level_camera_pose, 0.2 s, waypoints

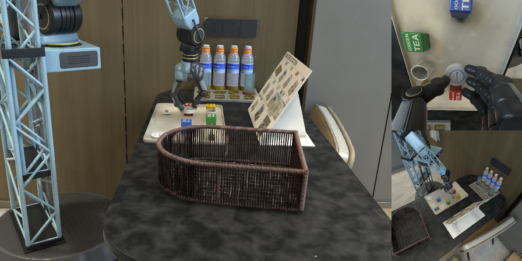R -19 449 1615, -2 99 12, -100 -2 2, 35, tips 0 -27 175, 30 25 178, 0 31 178, -30 23 177. Base. Camera 523, 1 33 94, 100 -2 0
R495612654498599512400498502035t500500500i500500500m500500500r500500500 B500500500

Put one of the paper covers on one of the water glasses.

R513592679498599512400498503021t500508498i500497499m500493498r500498500
